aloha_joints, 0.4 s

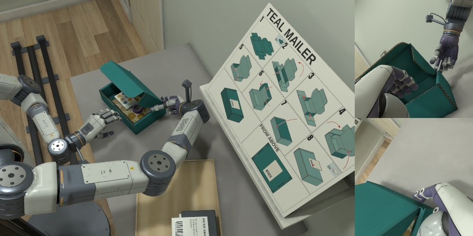R joints 67 27 -88 51 135 -58 16, 612 -61 84, -57 73 -37, 77 34 -54, 96, tips 15 -12 123, 24 105 125, 7 106 125, -10 40 67, -21 39 60. L joints 32 17 -96 111 -55 -100 90, 425 -23 78, 73 3 -68, -68 -3 -73, 54, tips 15 -12 124, 21 -82 126, 4 -82 125, -13 -82 122, -27 -84 110. Torso joints 746. Base. Camera 170 -659 1096, 37 41 -83, 74 -67 0
[0.552, 0.288, -1.675, 1.946, -0.953, -1.742, 1.570, 0.57, 0.015, -0.012, 0.124, 0.021, -0.082, 0.126, 0.004, -0.082, 0.125, -0.013, -0.082, 0.122, -0.027, -0.084, 0.110, 1.175, 0.470, -1.531, 0.896, 2.360, -1.010, 0.273, 1.00, 0.015, -0.012, 0.123, 0.024, 0.105, 0.125, 0.007, 0.106, 0.125, -0.010, 0.040, 0.067, -0.021, 0.039, 0.060, 0.746, 0.000, 0.000, 0.000]

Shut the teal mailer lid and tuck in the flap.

[0.547, 0.303, -1.659, 1.964, -1.213, -1.707, 1.524, 0.57, 0.015, -0.012, 0.124, 0.021, -0.082, 0.126, 0.004, -0.082, 0.125, -0.013, -0.081, 0.122, -0.027, -0.083, 0.110, 1.174, 0.469, -1.531, 0.895, 2.360, -1.010, 0.272, 1.00, 0.015, -0.012, 0.123, 0.024, 0.105, 0.125, 0.006, 0.105, 0.125, -0.011, 0.040, 0.067, -0.021, 0.039, 0.060, 0.747, 0.000, 0.000, 0.000]
